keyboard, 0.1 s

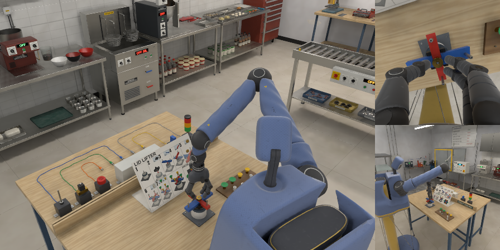R 51 1223 1256, 2 100 2, 90 -3 43, 31, tips 0 -27 177, 15 26 178, -15 26 178. Base. Camera 1372, 0 53 85, 100 1 0

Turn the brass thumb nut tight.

> q10
